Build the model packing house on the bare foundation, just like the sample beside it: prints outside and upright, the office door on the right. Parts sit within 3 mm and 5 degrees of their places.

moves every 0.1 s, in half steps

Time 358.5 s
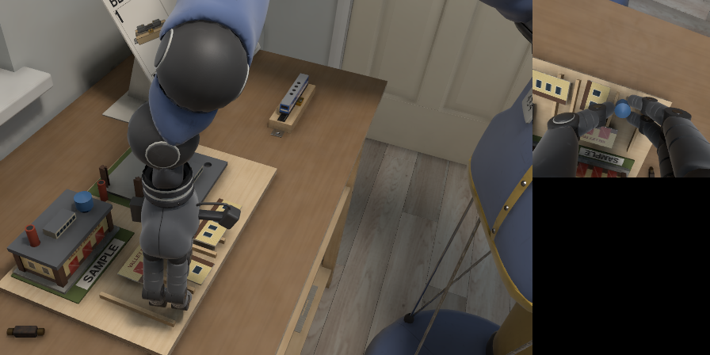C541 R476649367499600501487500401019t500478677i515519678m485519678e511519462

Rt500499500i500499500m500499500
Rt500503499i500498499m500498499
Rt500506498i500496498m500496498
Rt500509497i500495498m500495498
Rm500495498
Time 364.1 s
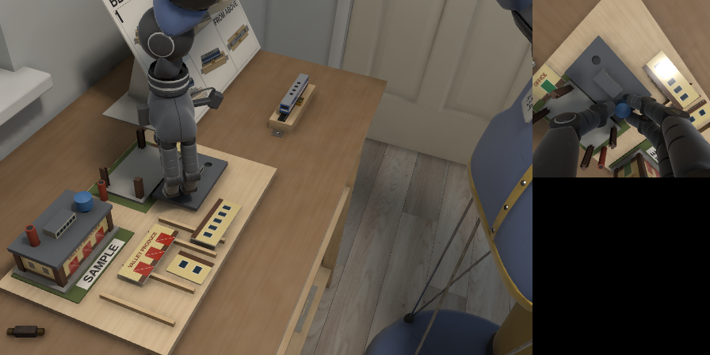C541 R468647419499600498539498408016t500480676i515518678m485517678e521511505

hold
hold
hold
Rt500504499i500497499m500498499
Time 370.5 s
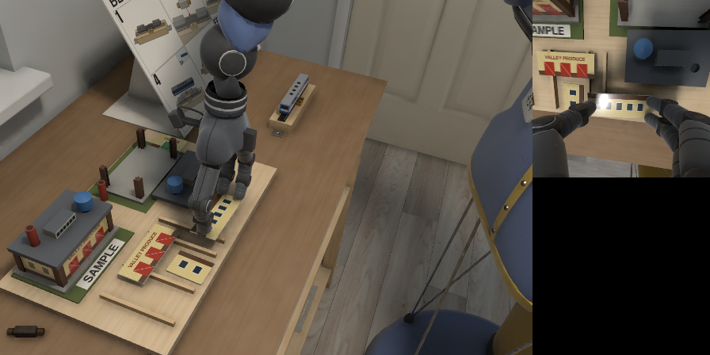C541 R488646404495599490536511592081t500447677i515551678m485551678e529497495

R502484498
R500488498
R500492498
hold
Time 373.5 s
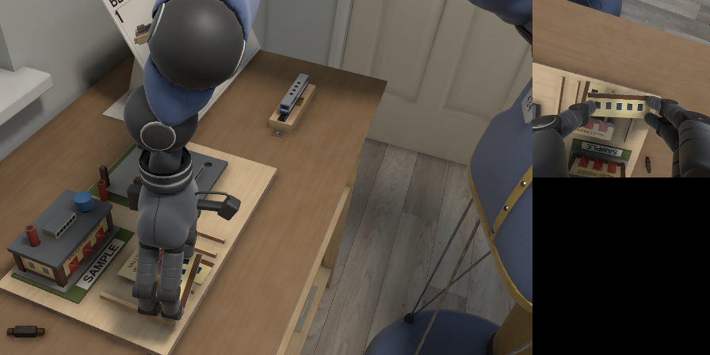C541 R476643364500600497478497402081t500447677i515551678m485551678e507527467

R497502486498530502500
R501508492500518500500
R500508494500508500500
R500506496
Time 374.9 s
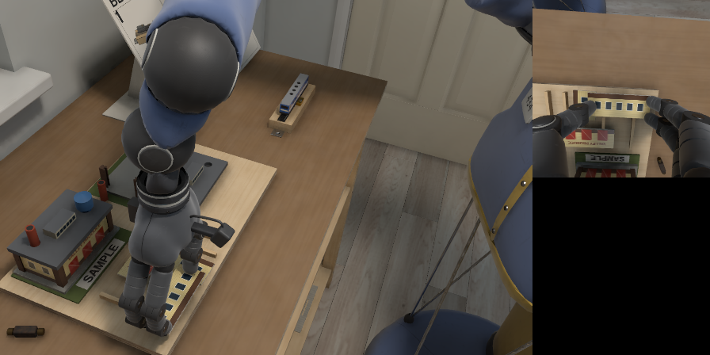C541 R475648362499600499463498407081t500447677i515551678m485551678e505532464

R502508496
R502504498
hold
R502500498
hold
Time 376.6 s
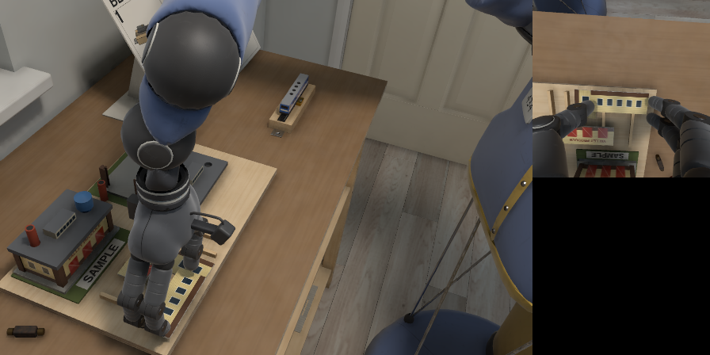C541 R475645362499600499463498407088t500444677i515554678m485554678e505531464

R502498498
hold
R502496500t500504500i500496500m500496500
R502486500500496500500t500512500i500489500m500488500
R502476500498488500500t500512500i500488500
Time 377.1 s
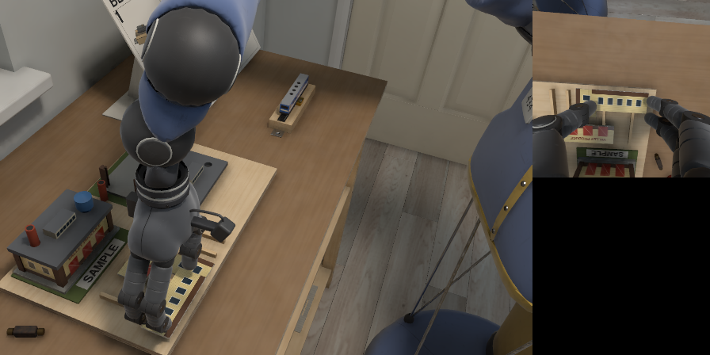C541 R475645362499600499464498407081t500448677i515551678m485551678e506530464

R500478500496468502500t500512500i500488500m500488500e509478509
R500488500494448502500t500512500i500488500m500488500
R500494500492432499500t500512500i500488500m500488500
R498494502490424499500t500512500i500488500m500488500e504490524
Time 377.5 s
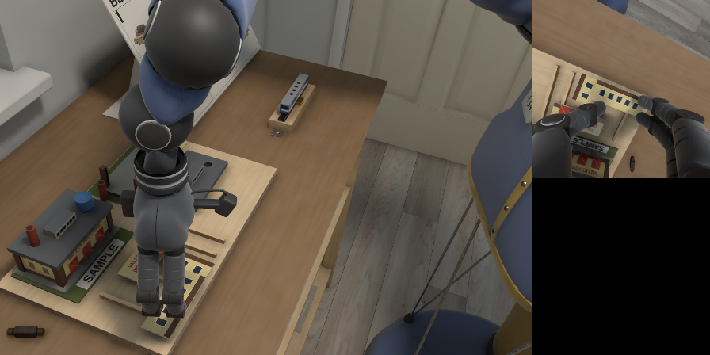C541 R474642362500600494505494400048t500465677i515535679m485535678e508526467

R498492504488420497500t500507498i500493498m500494498
R498492502488418497500t500503500i500497500m500497500e507486513
R498494500490418495500t500507498i500494498m500494498e508484499
R498494502490420493500t500515496i500488497m500488497
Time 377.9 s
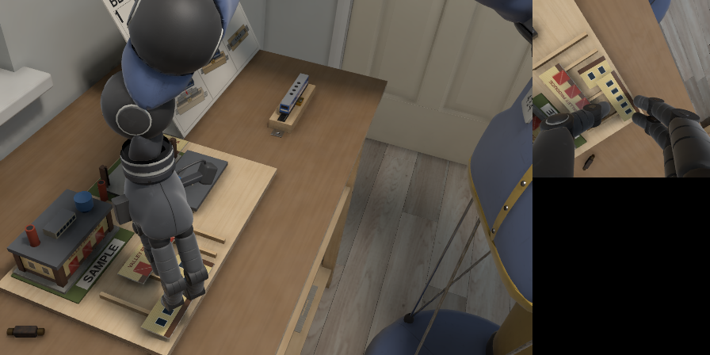C541 R474640362508599489560486421033t500472676i515528677m485528677e509522470

R498494500493426491500t500502500i500498500m500498500
R496494500494436494500t500495502i500503502m500502502e511482467
R498496498496450496500t500491503i500506502
R500494498496464496500m500503501
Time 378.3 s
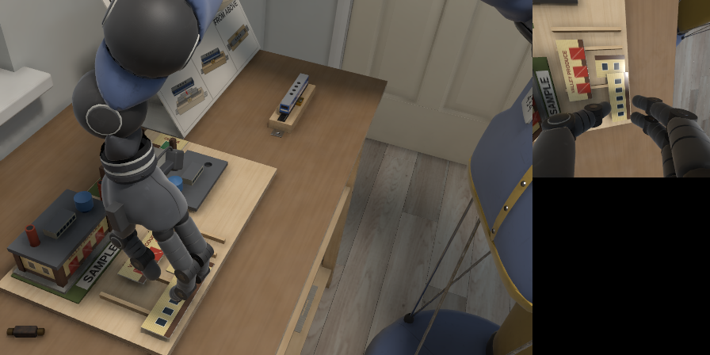C541 R473640363517598491587481454034t500471676i515527678m485527678e512518464

R502498498498476496500
R500500500500486498500
R500504500500494500500
R502504498
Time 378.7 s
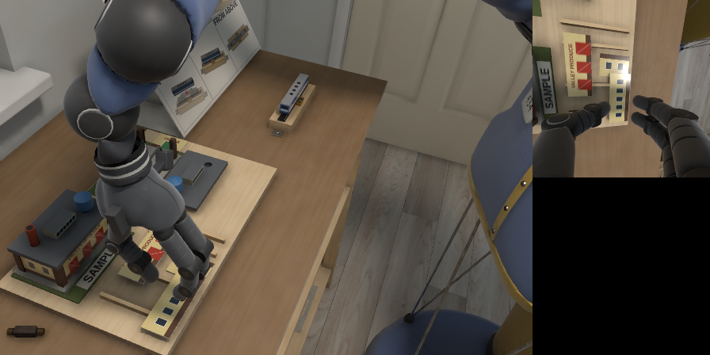C541 R473640363519598492590479462035t500471677i515528678m485528678e512517462

R502504498
R502502498500500500500
hold
hold
hold
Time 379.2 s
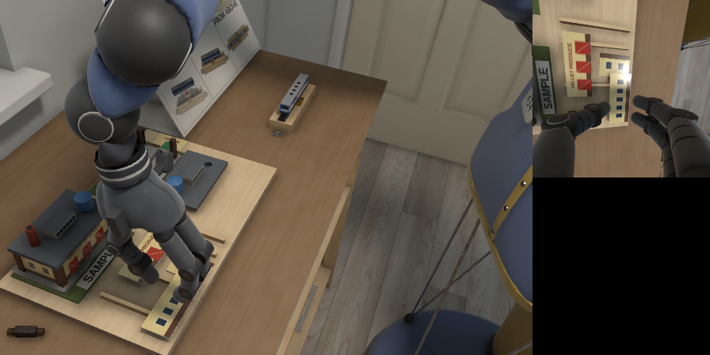C541 R473641363519598492590479462035t500471677i515528678m485528678e512518462

R504516498
R506532498500498500500
R504538498
R502530498
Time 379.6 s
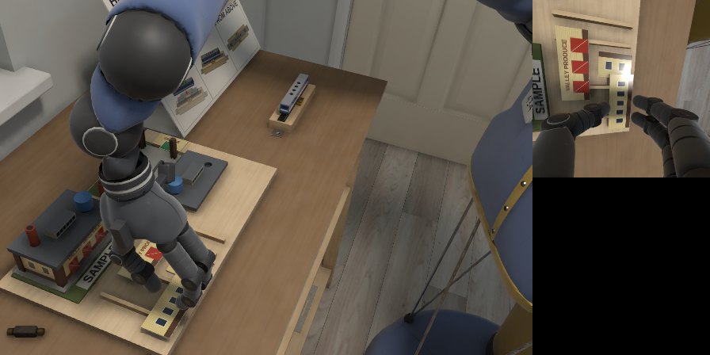C541 R474647363520598492591479463035t500471677i515528678m485528678e510521461

R506520496500500502500
R510510495502500504500e500500494
R508504497503500508500
R504502496505500512500
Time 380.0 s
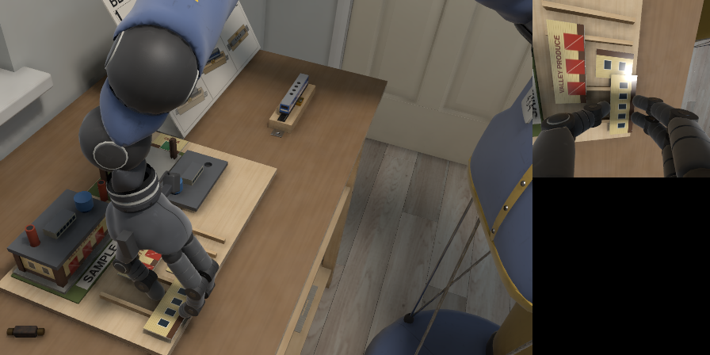C541 R475650362517598493591482463035t500471677i515528678m485528678e510521460

R504502498505500512500
R502500498505500512500
R502500498505500512500
R504500498505500512500
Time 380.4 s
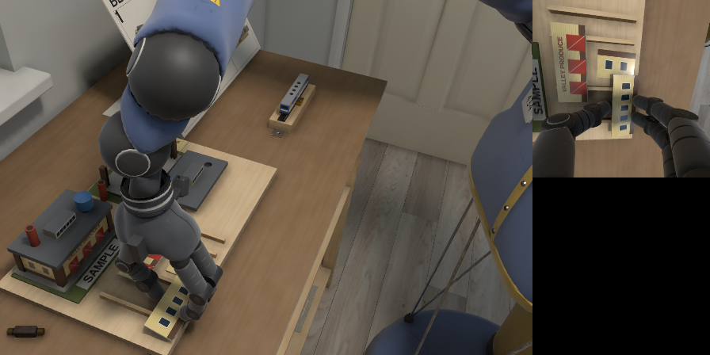C541 R475651362508600496592491463035t500471677i515528678m485528678e512519458

R504500498503500510500
R502500498503500510500
hold
hold
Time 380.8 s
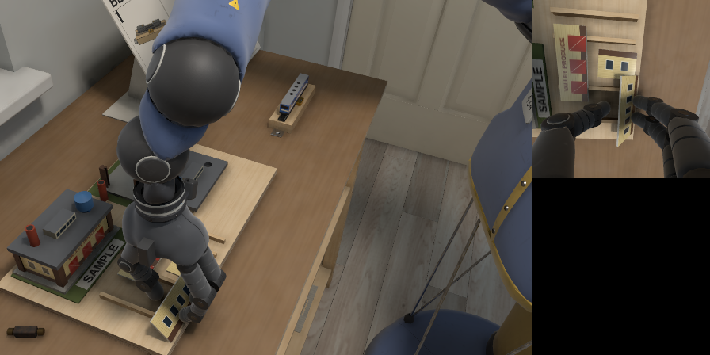C541 R475651362502600498593498462035t500471677i515528678m485528678e513517456

hold
hold
hold
Rt500505500i500495500m500495500
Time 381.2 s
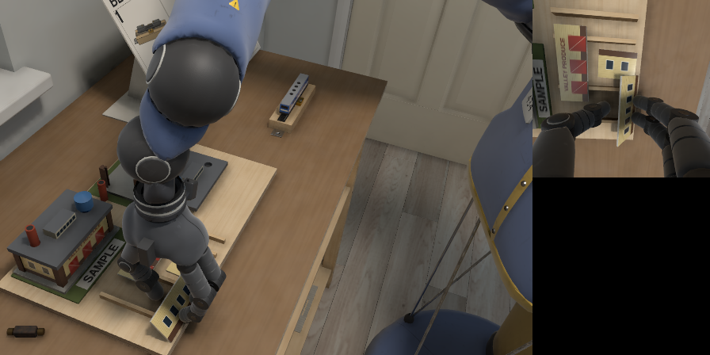C541 R475651362502600498593498462035t500471677i515528678m485528678e513517456

hold
Rt500505500m500499500
Rt500505500i500501500m500501500
Rt500505500
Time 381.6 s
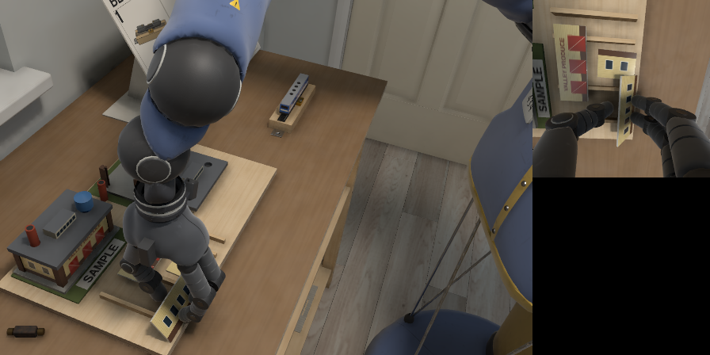C541 R475651362502600498593498462028t500476677i515526678m485527678e513517456

Rt500505500
Rt500505500
Rt500505500
Rt500505500
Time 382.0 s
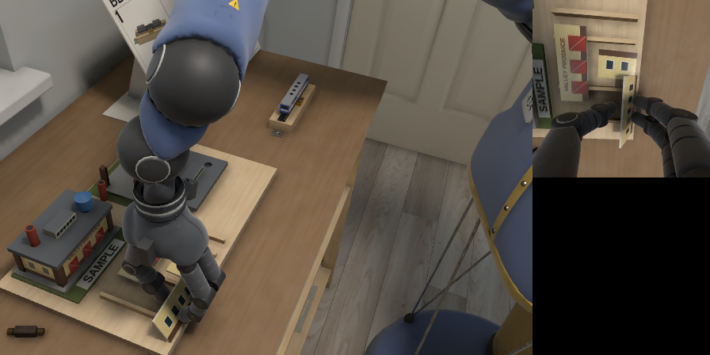C541 R475651362502600498593498462023t500482677i515528678m485528679e513517456

Rt500505500
Rt500505500
Rt500505500
Rt500505500
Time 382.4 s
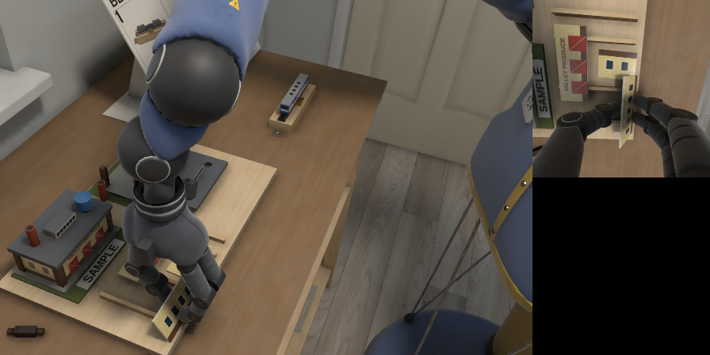C541 R475651362502600498593498462017t500488677i515528678m485528679e513517456

Rt500501499i500497499m500497499
Rt500502498i500495499m500495499
hold
Rt500503499i500495499m500494499
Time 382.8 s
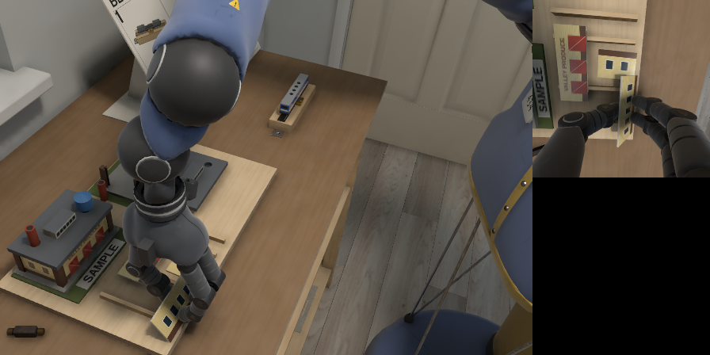C541 R475651362502600498593498462012t500491675i515526678m485526678e513517456

hold
Rm500496499
R500500500
R502500500
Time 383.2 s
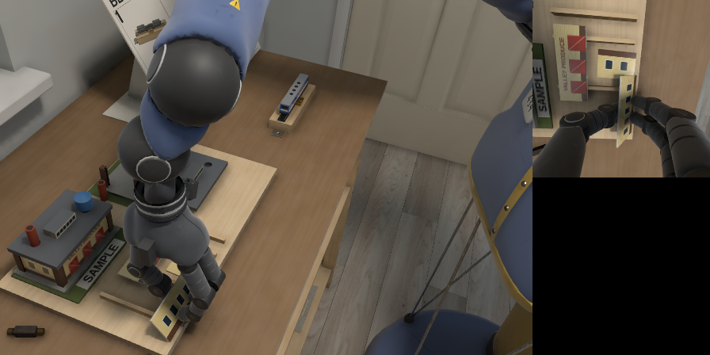C541 R475651362502600498593498462009t500493675i515525678m485525678e513517456

R504498498
R506496496i500497499
R506494496m500497499
R508494497t500501500i500497500
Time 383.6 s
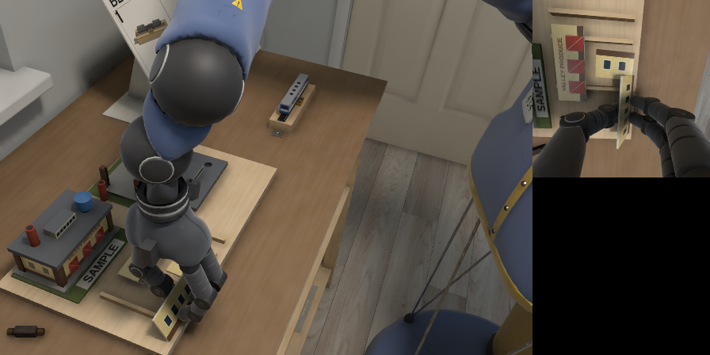C541 R476651362502600498593498462007t500493675i515522677m485522677e513517456

R508494497t500502500m500497500
R508494497502500502500t500503499i500497500m500497500
R508492497t500498502i500499501m500500501
R510492495502500502500i500497501m500497501
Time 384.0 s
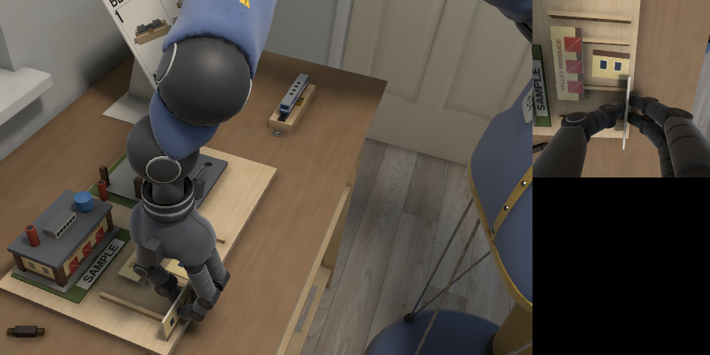C541 R477650361501600499593499462003t500495675i515520677m485520677e514515455

R508492495502500504500i500497501m500497501
R506494496i500495500m500496500
R504496498i500495500m500495500
Ri500494500m500495500
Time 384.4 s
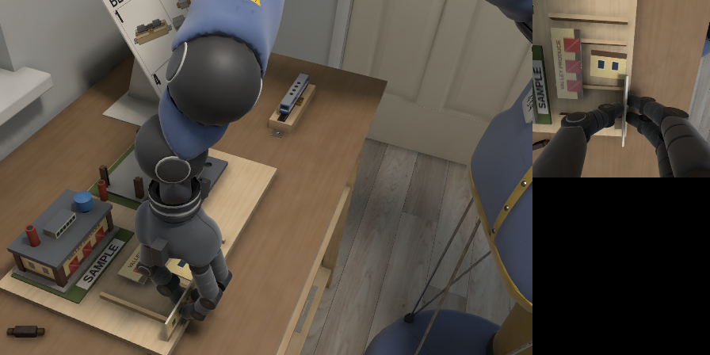C541 R478649361499600500593501462002t500492677i515516678m485517678e515514455

R502498498i500495500m500495500
Rt500503499i500498499m500499499
Rt500508497i500497498m500497498
Rt500512494i500494496m500494497
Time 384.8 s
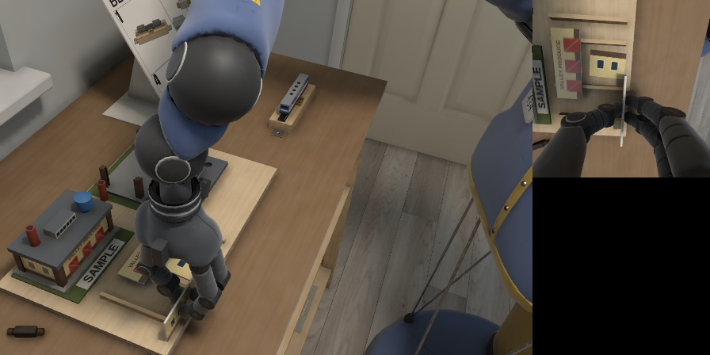C541 R478649361499600500593501462000t500492677i515514678m485515678e515514455

Rt500512494i500491496m500492497
Rm500491497
hold
hold
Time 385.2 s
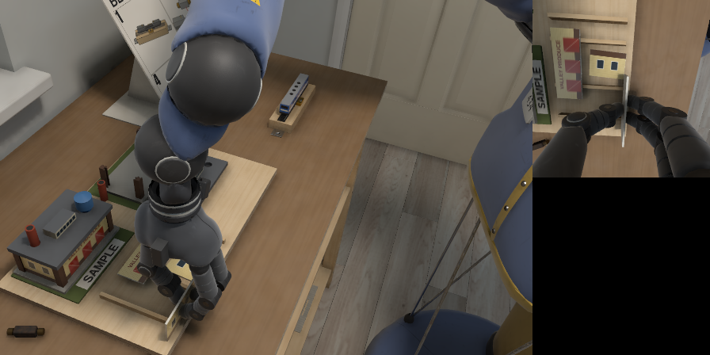C541 R478649361499600500593501462000t500494676i515514678m485515678e515514455

hold
hold
R500498502
hold
hold
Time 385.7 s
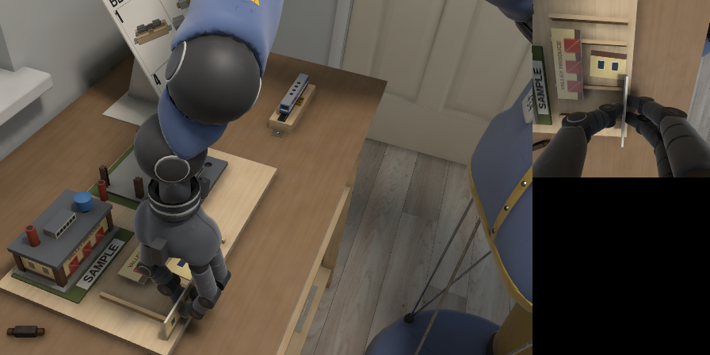C541 R478649361499600500593501462000t500494676i515514678m485515678e515514455

hold
R502480500500498500500t500512494i500489496m500490496
R500462506500492500500t500516491i500485494m500486494
R490462525500468500500t500517491
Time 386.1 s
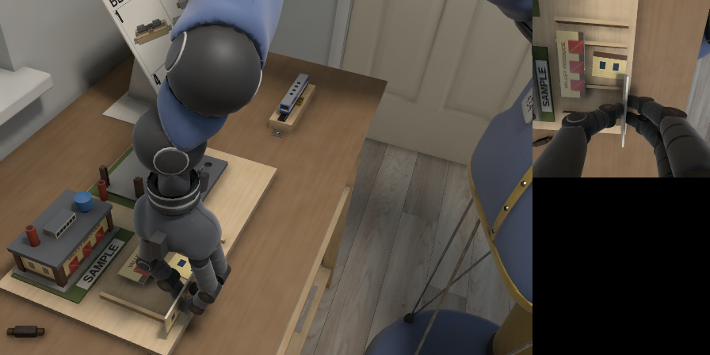C541 R478645362499600500594501465000t500494676i515514678m485514678e516512456

R480474549500440500500m500486494
R473482566498422498500e524460532
R469482572498414498500
R470484574500410498500
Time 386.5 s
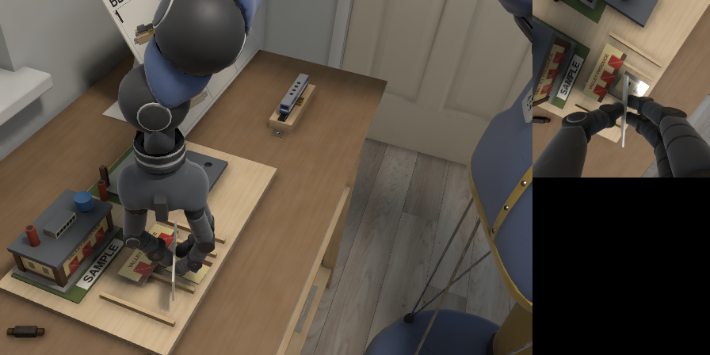C541 R472641374500600499599500516000t500494676i515514678m485514677e521503463

R468484574500410498500
R469484572500410498500e527464514
R469484572500410498500e530464506
R469484572500410498500e528466500
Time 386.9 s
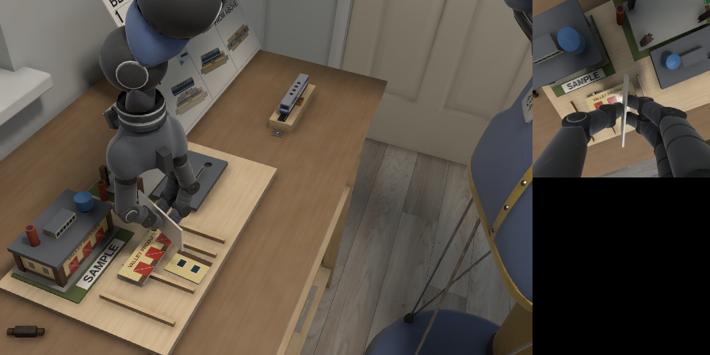C541 R465638390502600500568499573000t500494676i515514678m485514677e527495466

R469484572500410498500e527470494
R469484572502410498500
R469484572502412500500
R471486568502416500500
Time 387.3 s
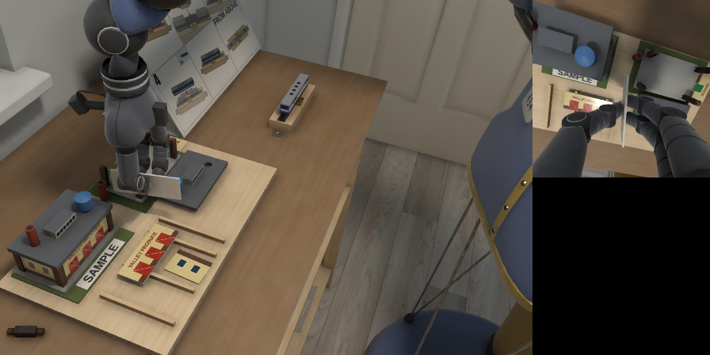C541 R458636406502600502509497600000t500494676i515514678m485514677e534488465

R473486564502418498500e510490503
R473486562504420498500e496504524
R473486564504422500500e489510541
R475488562504422500500e491510545
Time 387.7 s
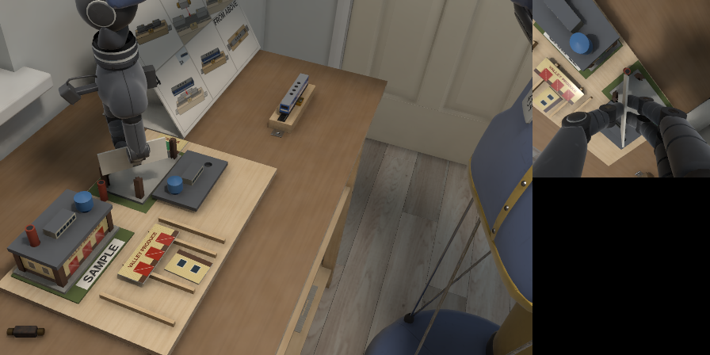C541 R452633420500600505452496587000t500494676i515514678m485514677e535487470

R475486562504422500500e493510546
R478488557504426500500e493510542
R480490547502438500500e493510536
R485496535502454500500e492510527
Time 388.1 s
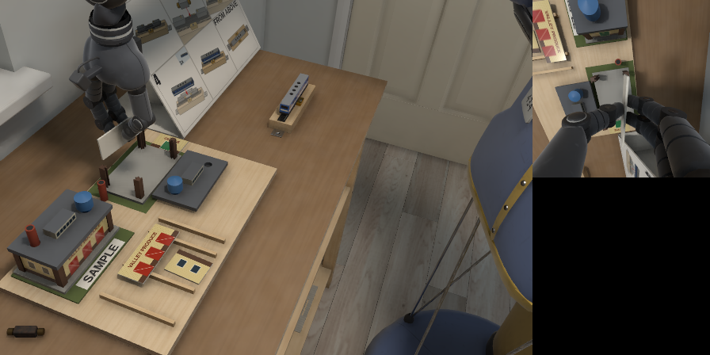C541 R447631432497600506414494551000t500494676i515514678m485514677e535488480

R493504519502472500500e489514515
R497510508502486500500e485516509
R500512502e483518511
R500508500e483520515
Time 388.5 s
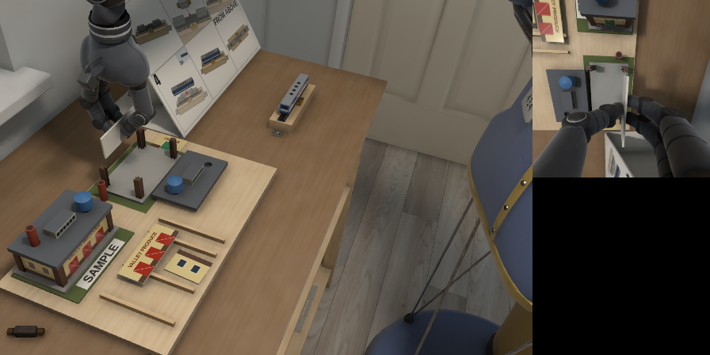C541 R445633435496600507408494539000t500494676i515514678m485514677e533490483

Re485520517
R502500496
R502498496500498500500
hold
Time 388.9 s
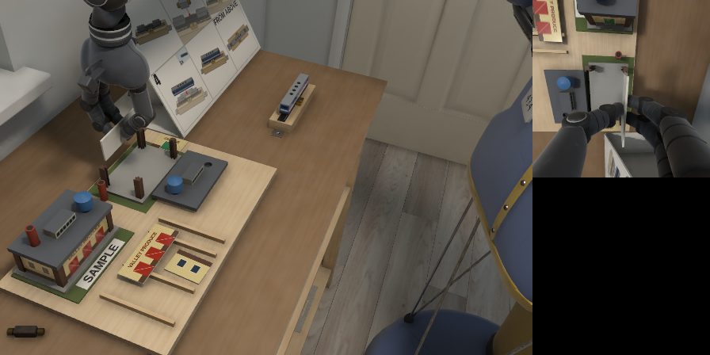C541 R445634435496600506408494539000t500494676i515514678m485514677e531492485

hold
R498504496500500502500
R494510496
R496510496
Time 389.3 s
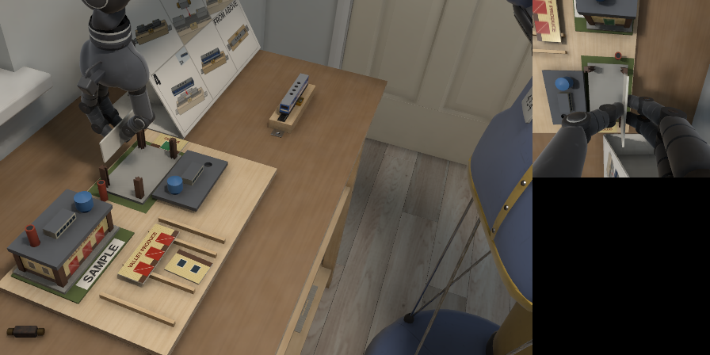C541 R445635435495600506408493538000t500494676i515514678m485514677e531492485

R498506496
R502502498
R502500498502498500500
R502498498
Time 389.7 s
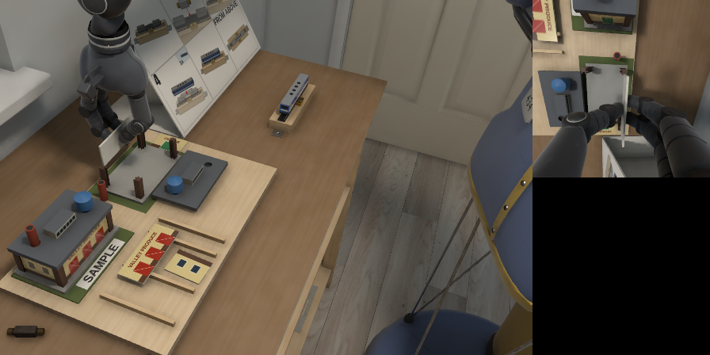C541 R444637435495600507408493538000t500494676i515514678m485514677e530493484

R504498496
R504498496500498500500
R504498496
R502500496
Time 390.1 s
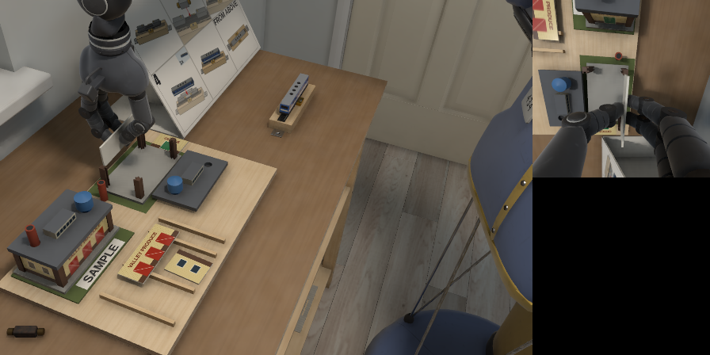C541 R445637435495600507407493537000t500494676i515514678m485514677e530493484

R500502496498500502500
R502502498496500502500
R502500498496500502500
R500500498496500502500
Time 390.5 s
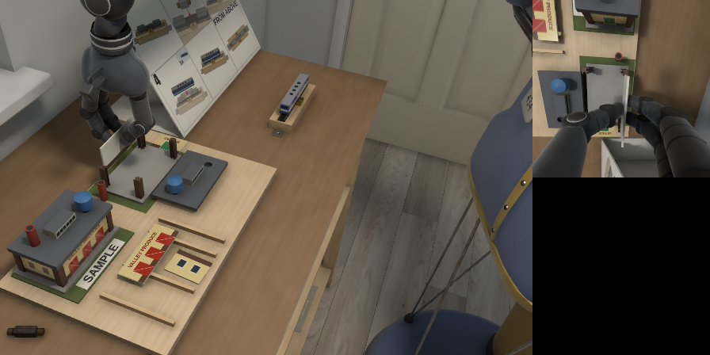C541 R444638435494600505407493537000t500494676i515514678m485514677e530494486

R500498498498498502500
R500498500498496500500
hold
R502500498498500502500
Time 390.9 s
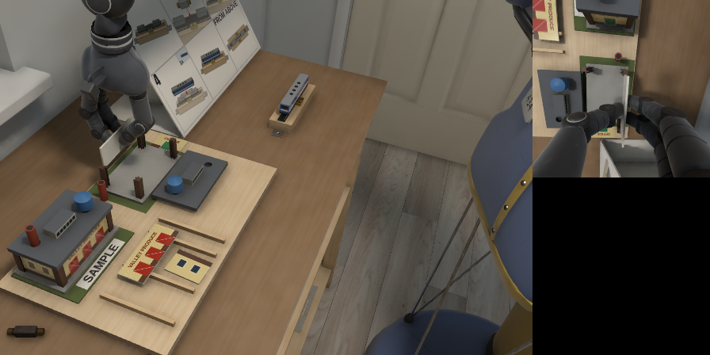C541 R444638435494600503407493536000t500494676i515514678m485514677e530494488

R504500498498502502500
hold
hold
R502498498
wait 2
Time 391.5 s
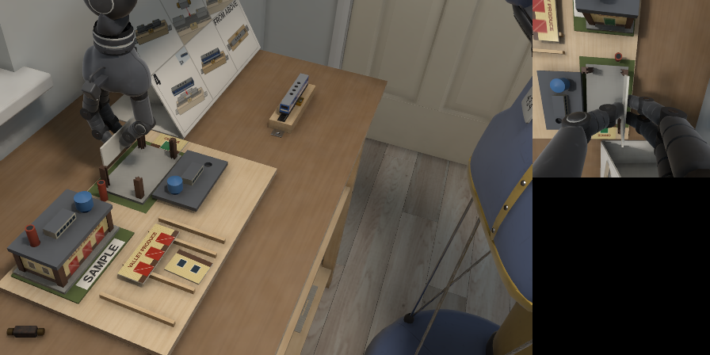C541 R444638435493600502407493537000t500494676i515514678m485514677e530494490

R502506498
R502516498498498500500
R502524498
R502526498
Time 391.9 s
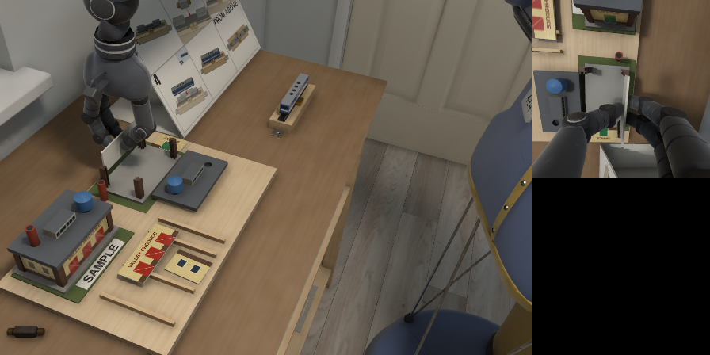C541 R444642435494600501407494536000t500494676i515514678m485514677e529496490

R502526498
R502522496
R502518496e483524509
R502512498e483526515
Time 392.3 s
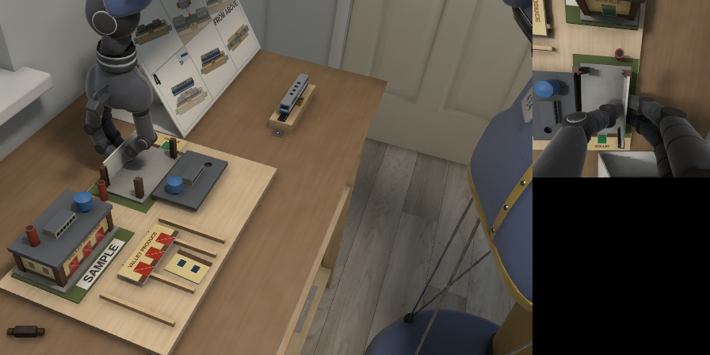C541 R444647435493600501407493536000t500494676i515514678m485514677e526499491

R502506498e487520511
Re492510503
hold
Rt500516492i500484493m500486494
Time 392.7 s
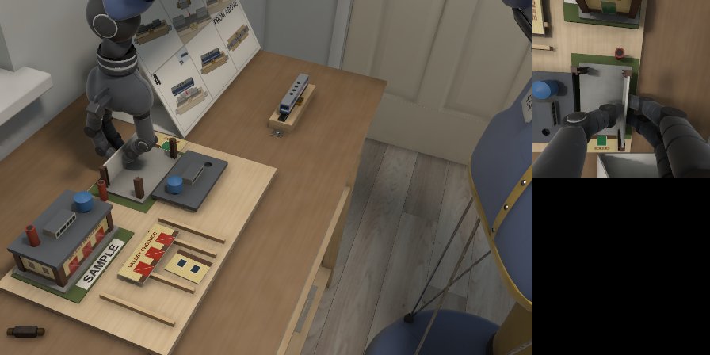C541 R444648435493600501407493536000t500494676i515514678m485514677e525501493

Rt500512495i500488496m500489496
Rt500504498i500496499m500496499
R502496498t500499500i500501500m500501500
Rt500498500i500502500m500502500
R502494496t500497500i500503500m500503500
R502480498t500496500i500504500m500504500
R504462500t500483500i500512500m500513500
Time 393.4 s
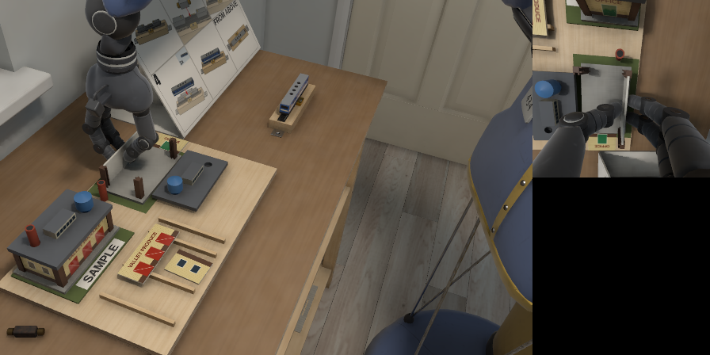C541 R444645435494600501407494536006t500490676i515518678m485518678e526500493

R513444509t500475500i500519500m500520500
R524436522500500498500i500515500m500516500
R545446545500500496500t500487500i500507500m500507500
R562468563498500494500e534488579
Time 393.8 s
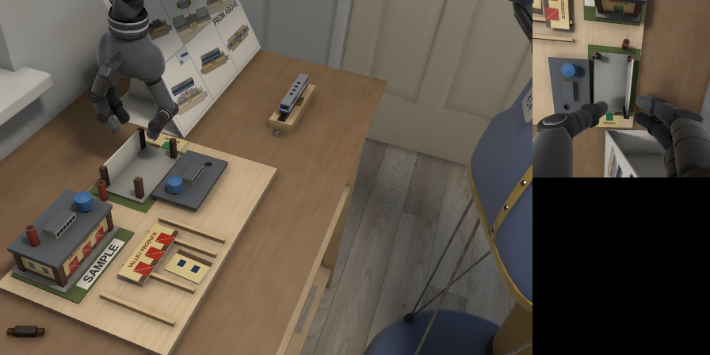C541 R451634442495600501407495536046t500466676i515534678m485535678e534492498

R567492569499500492500e525512598
R560510563499500492500e513528595
R543526541498500494500e499534568
R525532520e487530535
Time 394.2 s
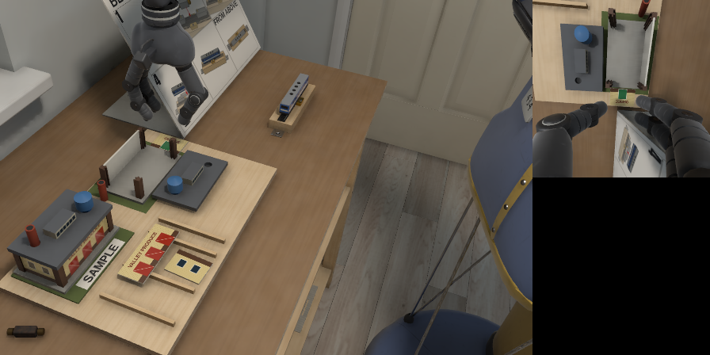C541 R462637454499600499407499536046t500466676i515533678m485534678e538496517

R512530507
R504520500
R504512498
R502506498
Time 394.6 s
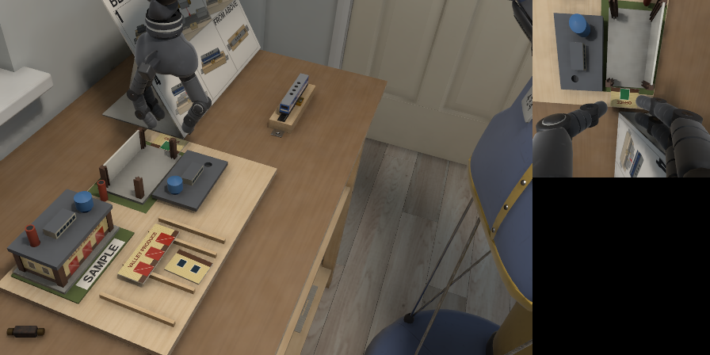C541 R463642455499600499407499536046t500466676i515533678m485534678e536499519

R502502498
R502502498
R502500498
hold
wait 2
